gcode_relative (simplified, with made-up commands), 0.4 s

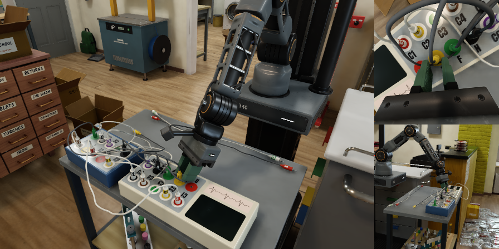R 607 -7 916, 43 -19 -88, -39 -92 1, 21. Base. Camera 1004 283 1372, -69 -50 -53, -59 81 1

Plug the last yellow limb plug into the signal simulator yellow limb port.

G91 G1 X-15.8 Y5.4 Z59.3 A2.4 B5.4 C0.1 S21.2
